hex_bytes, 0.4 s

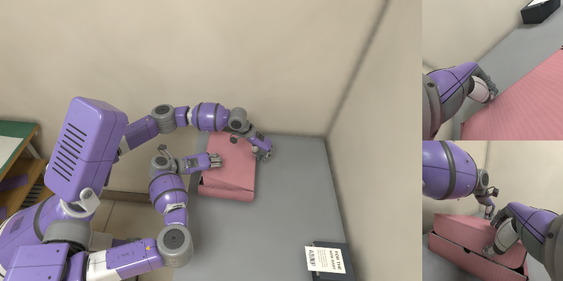R 3 892 693, 43 76 48, 88 -48 -4, 57, tips 15 9 124, 21 80 125, 4 81 125, -12 82 122. L 215 944 749, 5 100 -1, -96 5 27, 0, tips 14 -44 123, 21 -53 126, 4 -51 125, -13 -51 121. Base. Camera 1002, 1 74 67, 100 -1 0

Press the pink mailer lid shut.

7DB7C883680580180995D7FC7E88058007F38008008008008058107FB800800800800800800FFF800800800800800800800800800800800800800800800
